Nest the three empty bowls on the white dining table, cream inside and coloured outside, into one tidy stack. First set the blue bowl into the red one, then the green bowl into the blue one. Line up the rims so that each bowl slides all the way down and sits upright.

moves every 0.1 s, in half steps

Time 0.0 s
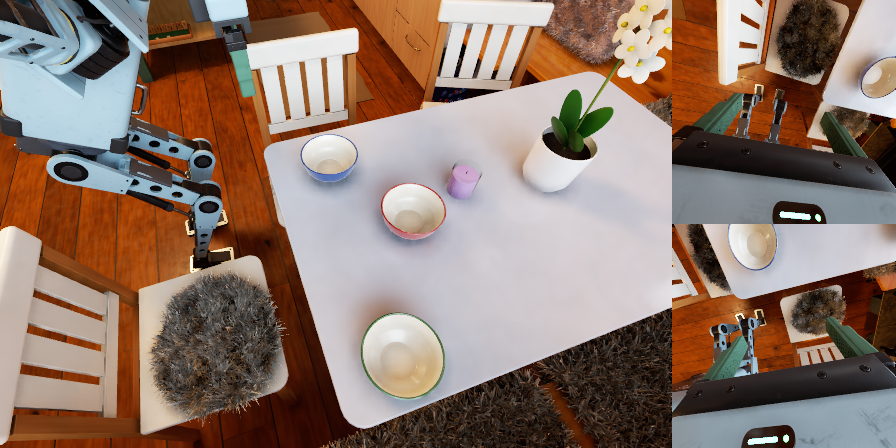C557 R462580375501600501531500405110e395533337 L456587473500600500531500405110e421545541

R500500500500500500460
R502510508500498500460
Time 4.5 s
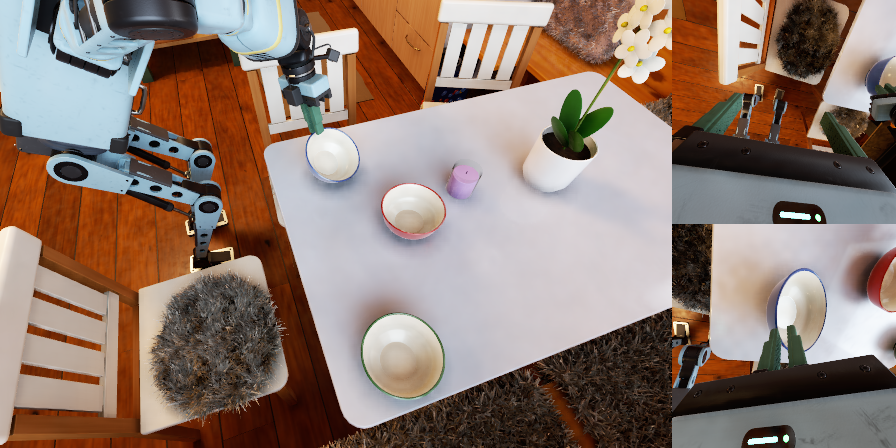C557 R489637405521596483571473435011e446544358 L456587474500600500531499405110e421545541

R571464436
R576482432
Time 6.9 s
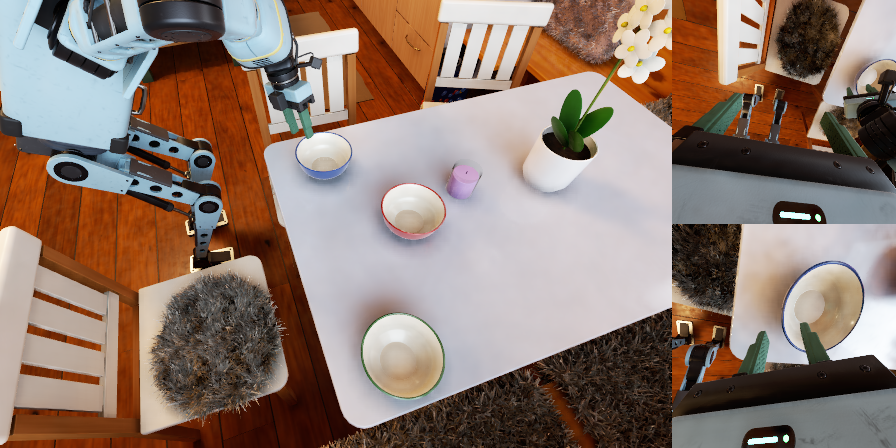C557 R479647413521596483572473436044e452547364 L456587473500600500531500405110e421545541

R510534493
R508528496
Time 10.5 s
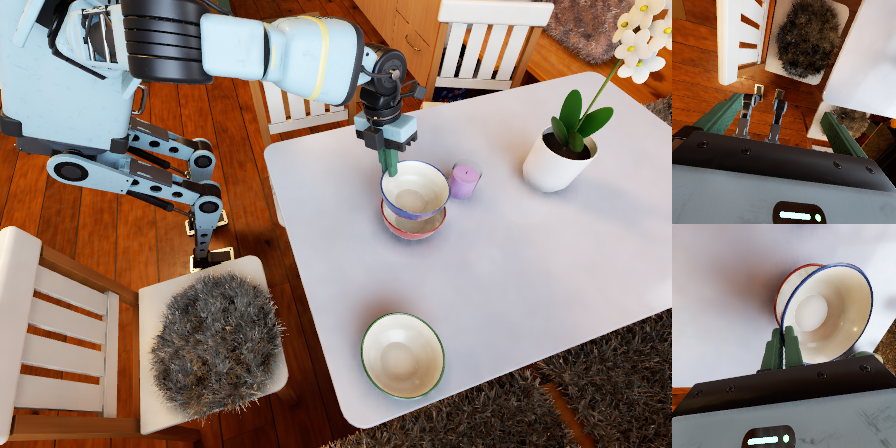C557 R528635369521596483571473435005e449556353 L456587473500600500531500405110e421545541

hold
R500498500
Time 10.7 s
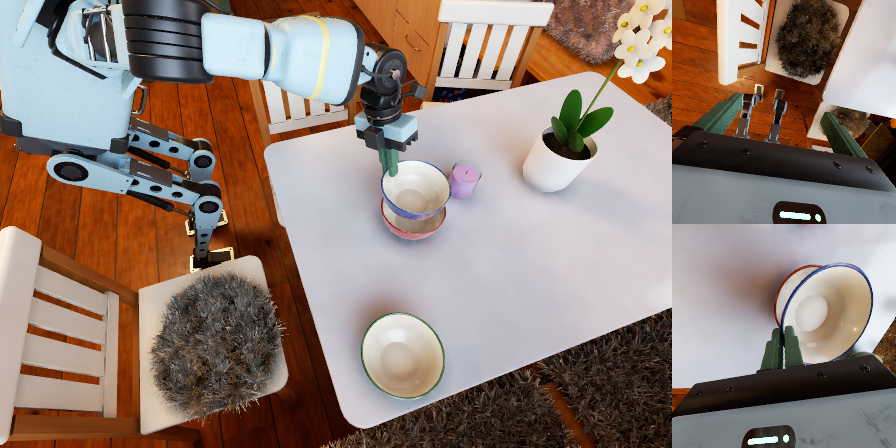C557 R528635369521596482571473435005e449556353 L456587473500600500531500405110e421545541

R502502498
R506516498498500498500
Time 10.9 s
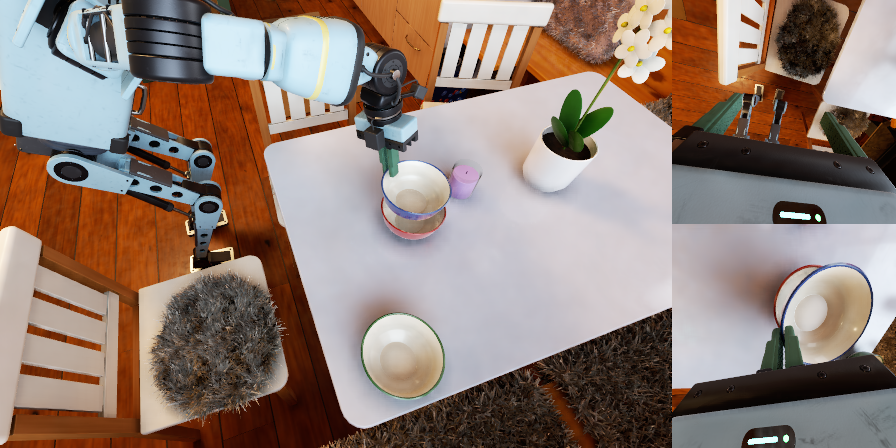C557 R528635369521596482571473435005e449556353 L456587473500600500531500405110e421545541

R510534497
R512544495498500498500
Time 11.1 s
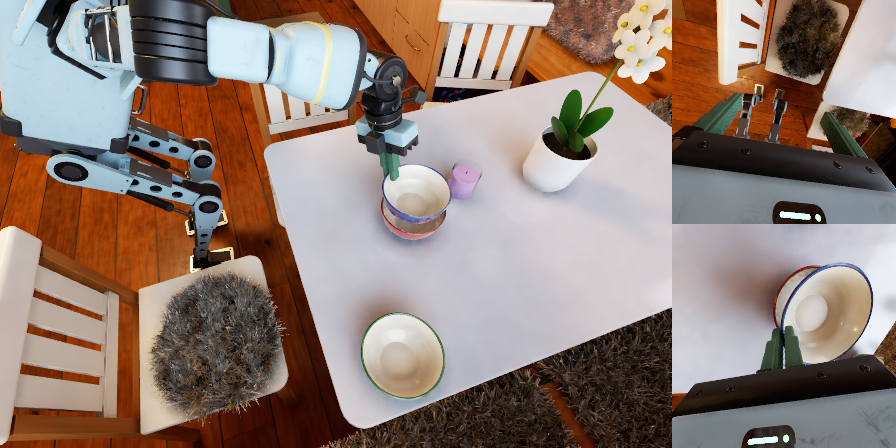C557 R529639369521596482571472436005e450557354 L456587473500600500531500405110e421545541

R510546497
R504536500
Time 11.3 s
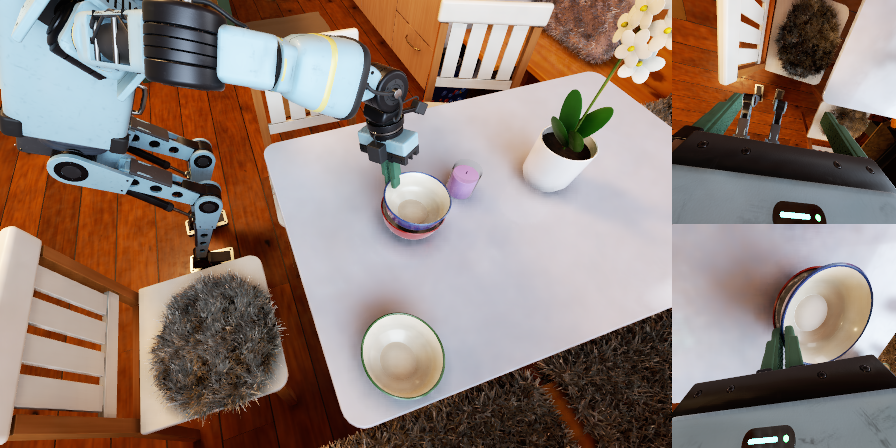C557 R530643368521596482571472436005e452560355 L456587473500600500531500405110e421545541

R500524500
R500516498
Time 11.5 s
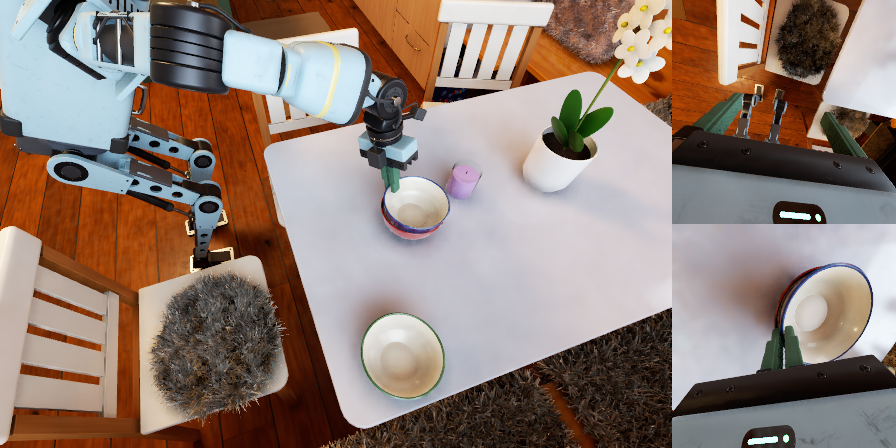C557 R530647368521596482571472436005e453561356 L456587473500600500531500405110e421545541

R500512498498500498500
R500506500
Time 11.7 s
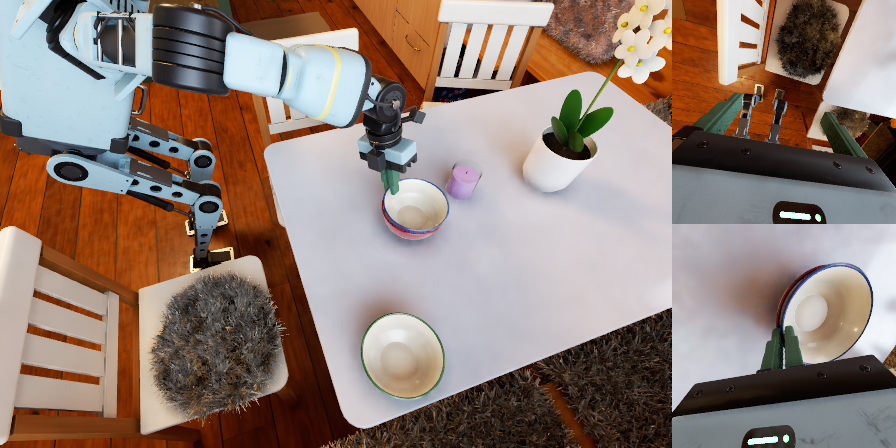C557 R531648368522596481571471436005e453561356 L456587473500600500531500405110e421545541

hold
hold
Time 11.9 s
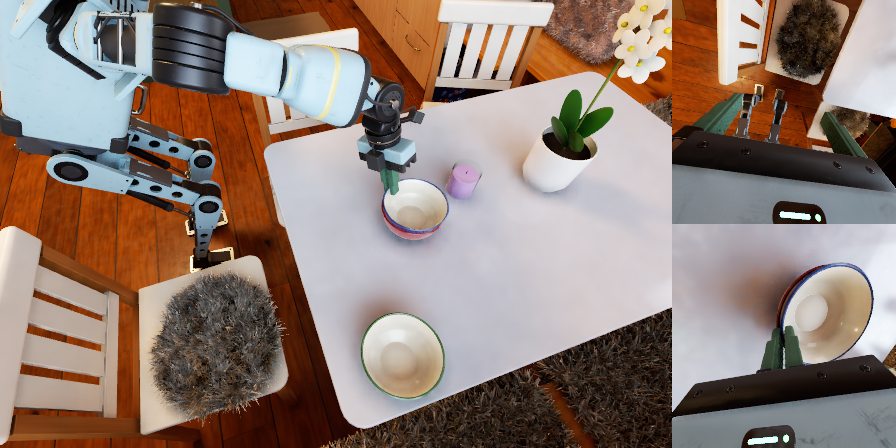C557 R530648368522596481571471436005e453561356 L456587473500600500531500405110e421545541

R500502498502500500519
hold
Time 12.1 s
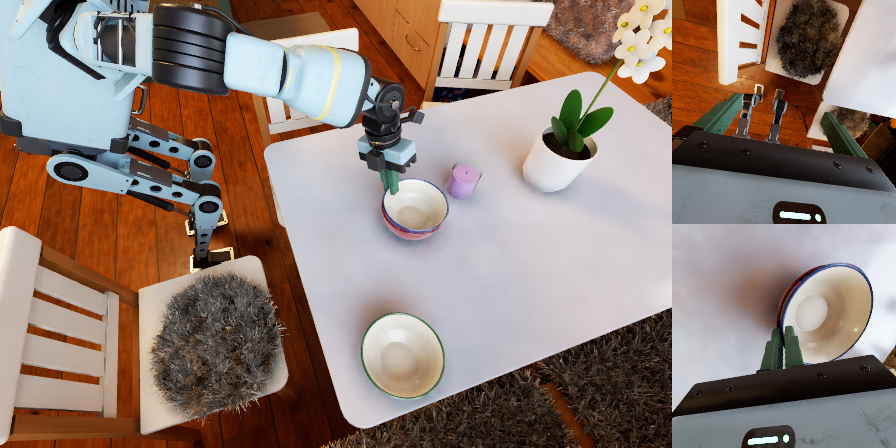C557 R530648368522596482571471436012e453561356 L456587473500600500531499405110e421545541

hold
hold
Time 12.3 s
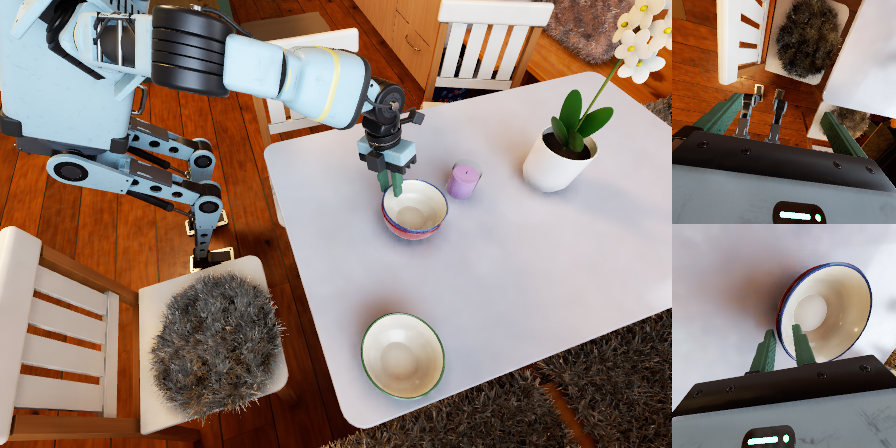C557 R530649368522596482571471436024e453562356 L456587473500600500531500405110e421545541

hold
hold
R496482504
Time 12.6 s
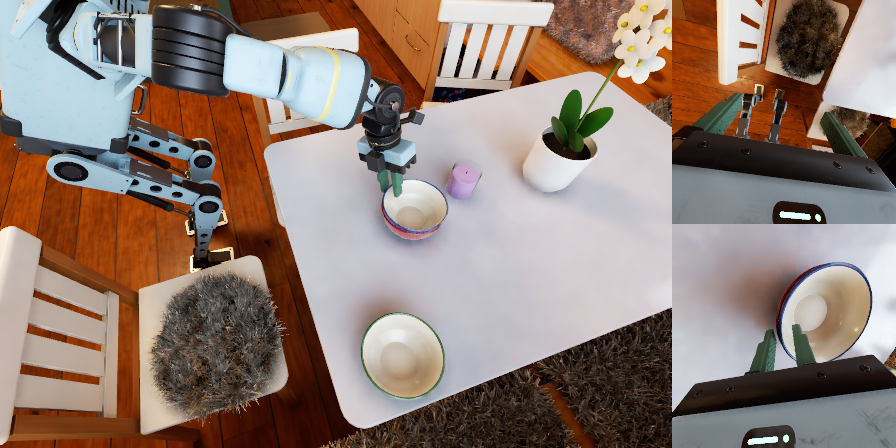C557 R530648368522596482571471436024e453562356 L456587473500600500531500405110e421545541

R492464502500500500520
R483450479
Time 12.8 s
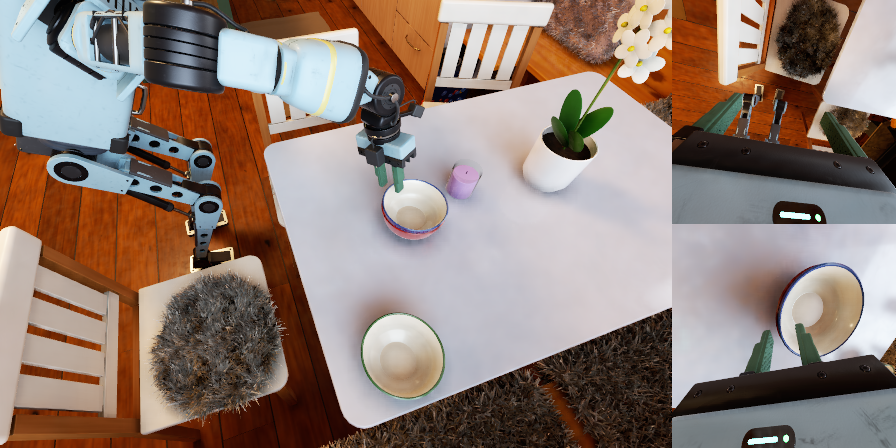C557 R529644368522596482571471436039e452560355 L456587473500600500531499405110e421545541

R473450447
R472468421
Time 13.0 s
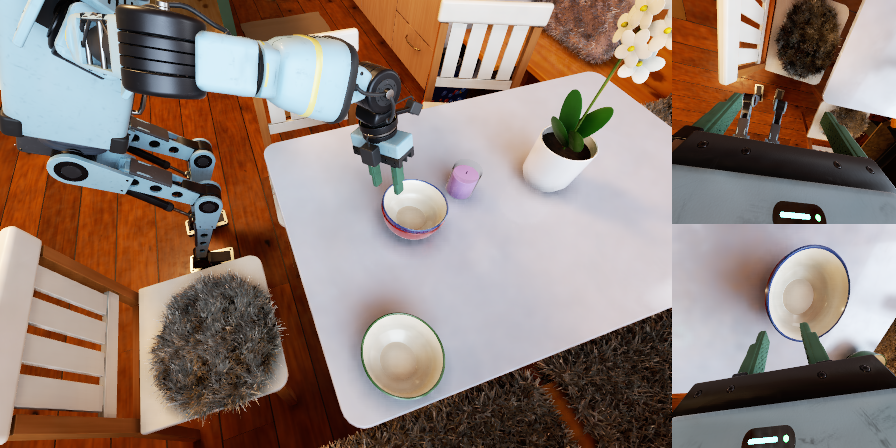C557 R526638361523596482571471436044e447558349 L456587474500600500531499405110e421545541

R475486405
R477498401
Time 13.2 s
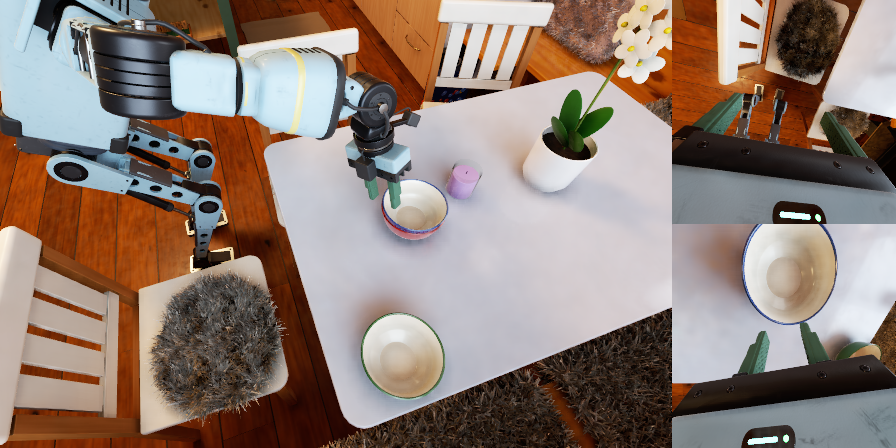C557 R523637350522596482571471436044e441560343 L456587473500600500531499405110e421545541

R477500399
R477502401
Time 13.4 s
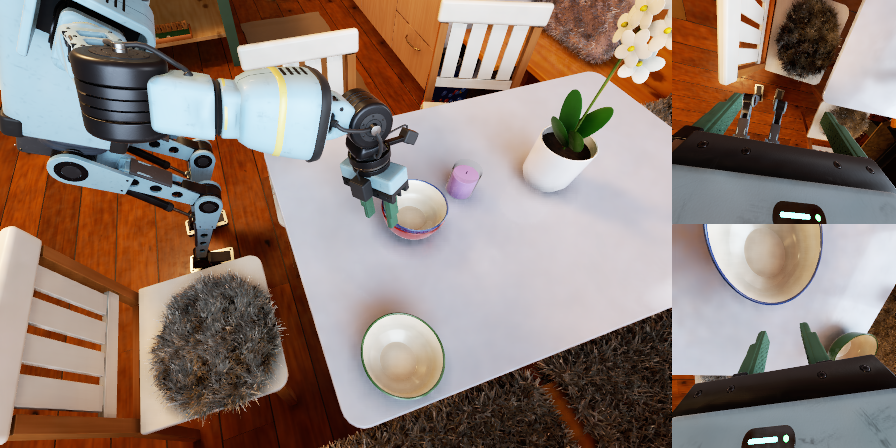C557 R520638339522596482571472436044e436564338 L456587473500600500531499405110e421545541

R479500401
R479502401
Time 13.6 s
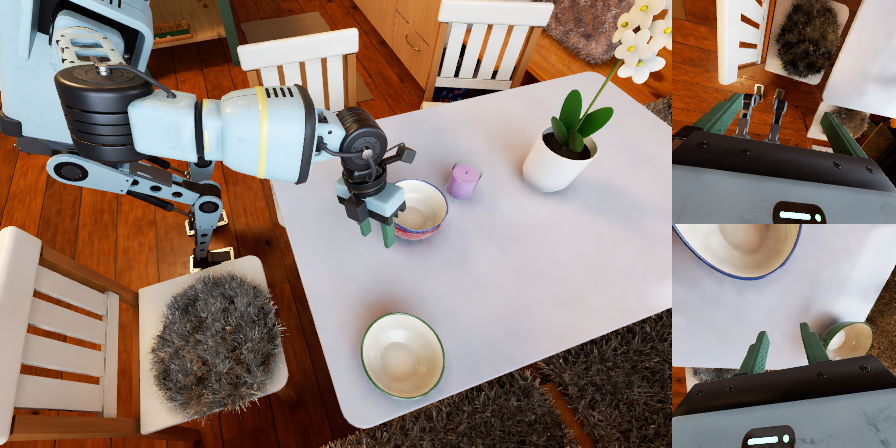C557 R518638328522596482571472436044e432567334 L456587473500600500531499405110e421545541

R479502401
R477502401
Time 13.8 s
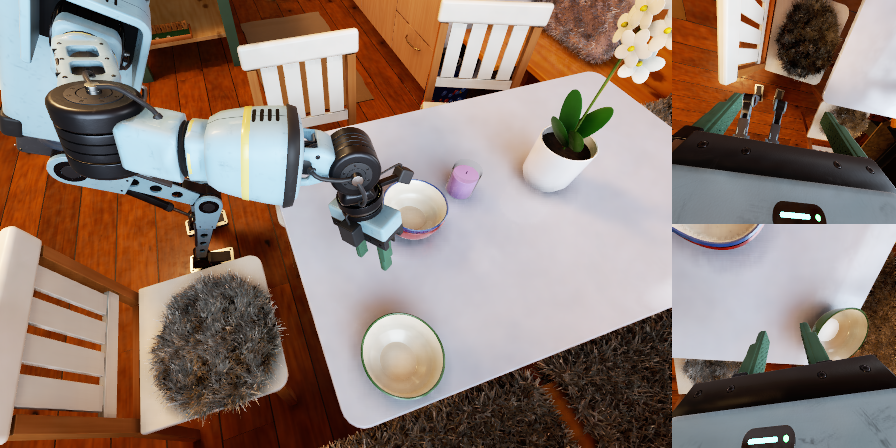C557 R516638318522596482571472436044e428571331 L456587473500600500531499405110e421545541

R479504401
R481512409
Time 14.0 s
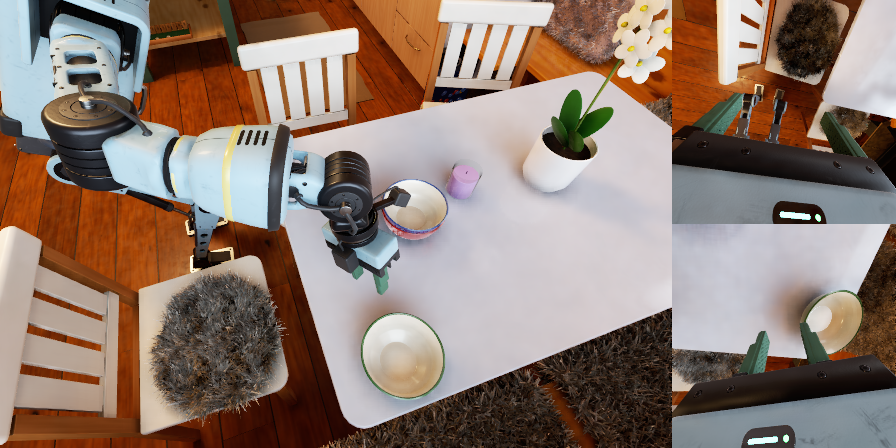C557 R513639307522596482571472436044e426574330 L456587473500600500531499405110e421545541

R486518421
R495522444
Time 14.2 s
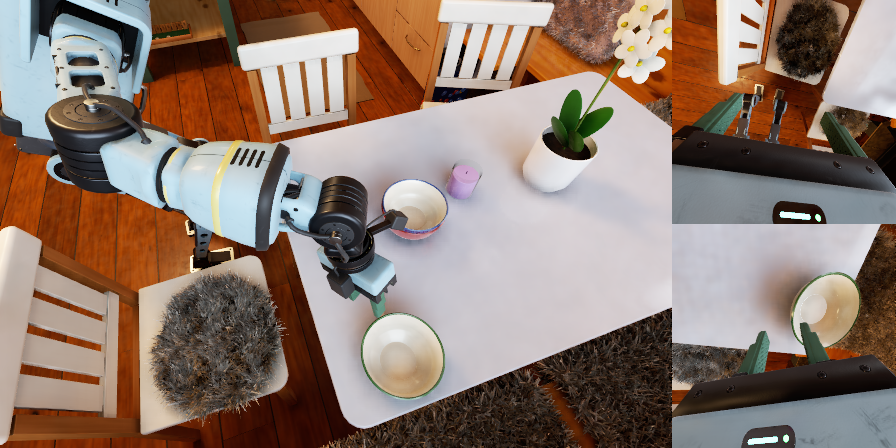C557 R511641299522596482571472436044e426575330 L456587473500600500531499405110e421545541

R502522468
R503514486
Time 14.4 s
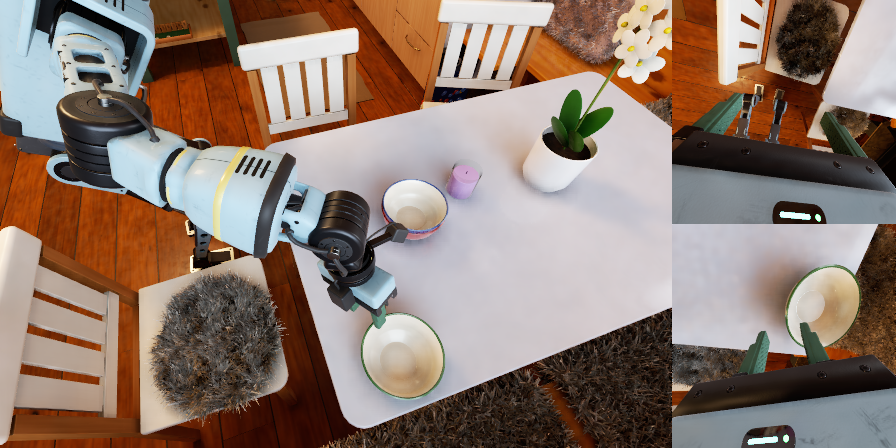C557 R512643296522596481571471436044e428575331 L456587473500600500531499405110e421545541

hold
R500500500
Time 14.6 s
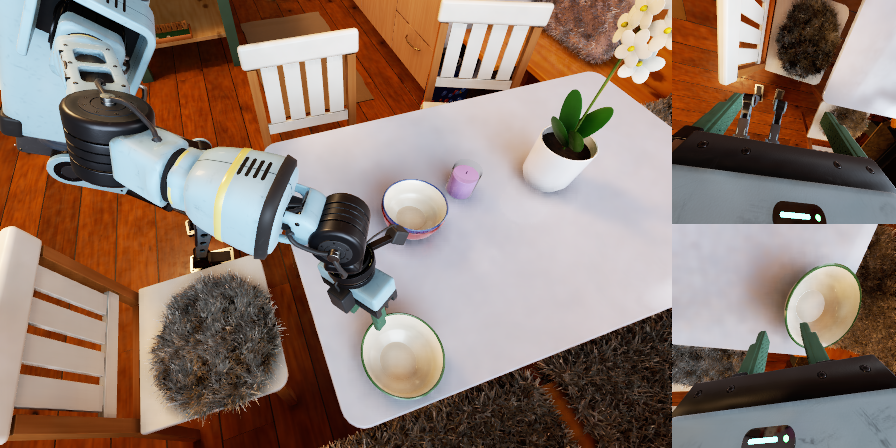C557 R512644296522596481571471436044e429575331 L456587473500600500531500405110e421545541

hold
R500504500
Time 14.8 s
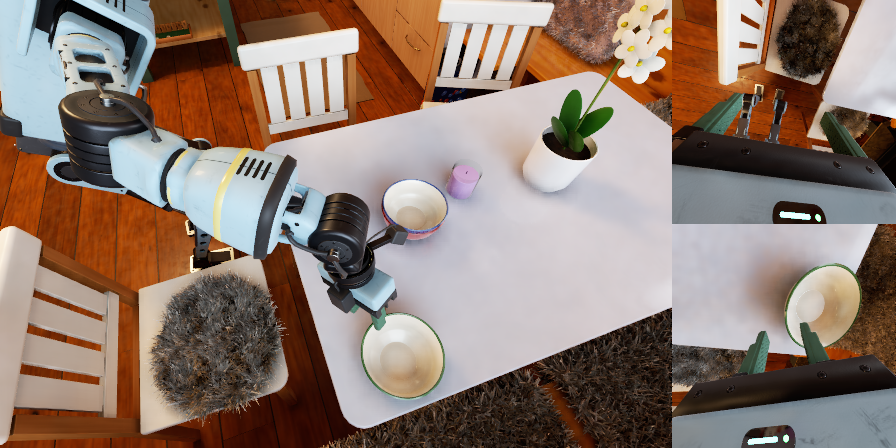C557 R512644296522596481571471436044e429575331 L456587473500600500531500405110e421545541

R504514496500500502500
R508524492
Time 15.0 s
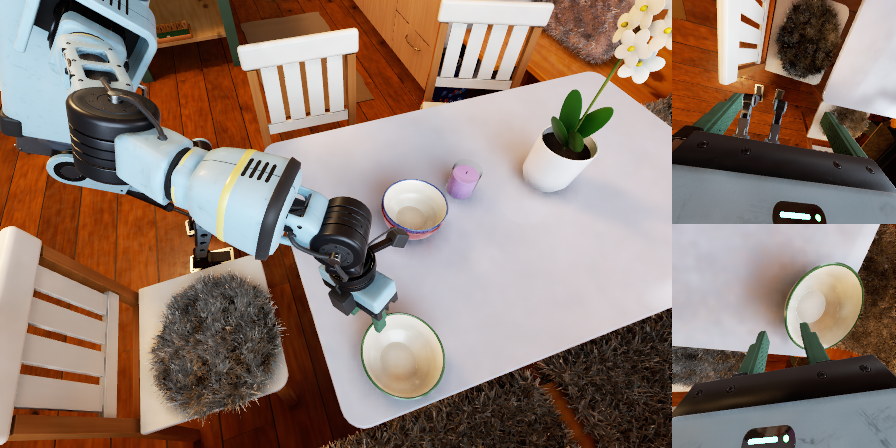C557 R512645295521596481571472436044e430574332 L456587473500600500531500405110e421545541

R509532489
R509536489
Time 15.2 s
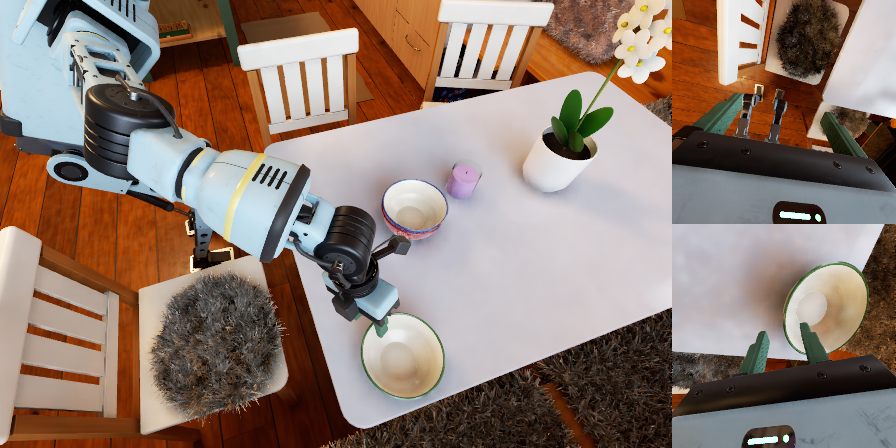C557 R513649294521596481571472436044e433575334 L456587473500600500531500405110e421545541

R508530492
R506520496
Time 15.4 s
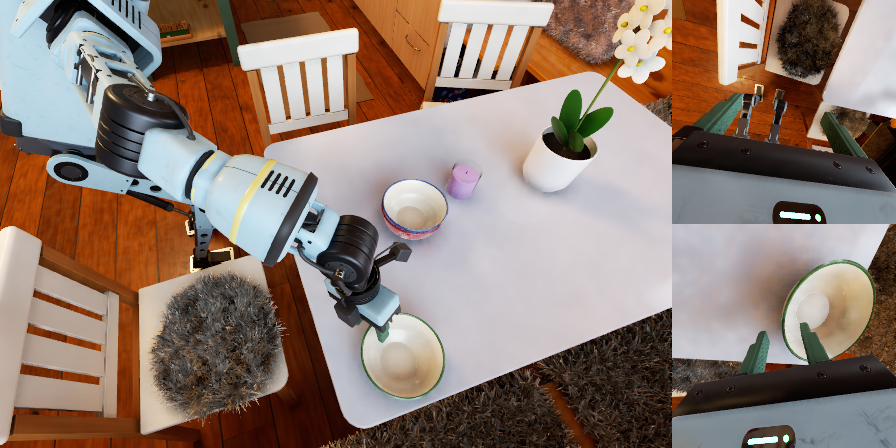C557 R514652293521596481571472436044e436576336 L456587473500600500531500405110e421545541

R502510498
hold
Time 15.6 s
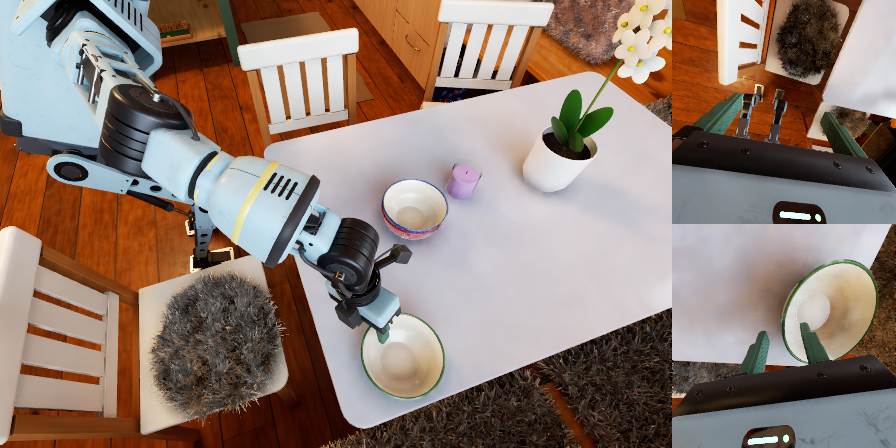C557 R514653293521596481571472436044e437577336 L456587473500600500531500405110e421545541

hold
R500500500498500502460
R500502500500500502460
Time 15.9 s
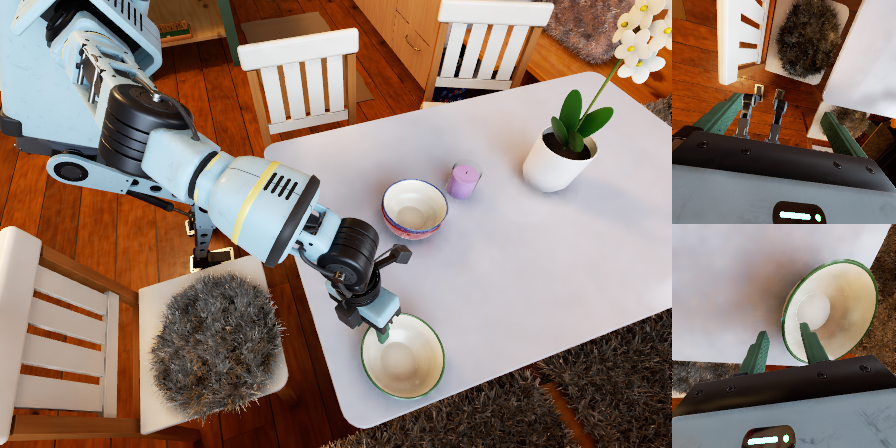C557 R514653293521596481572472436037e437577336 L456587473500600500531500405110e421545541

R500500500500500500463
hold
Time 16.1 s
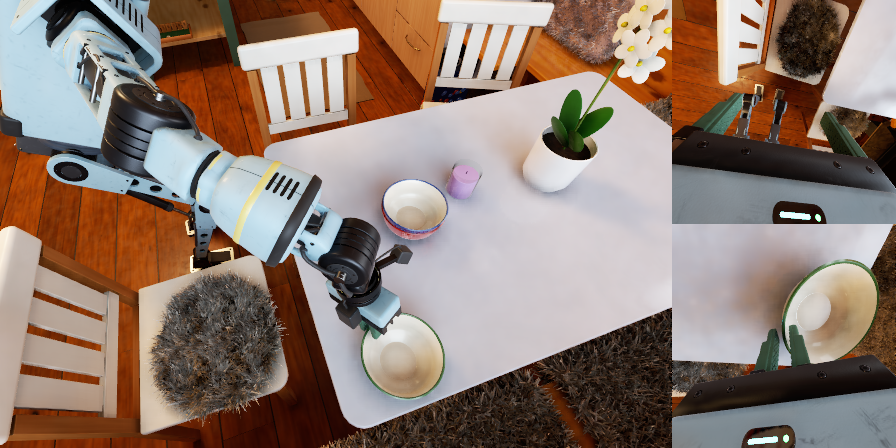C557 R514653293521596481572472436008e437577336 L456587473500600500531500405110e421545541

hold
hold
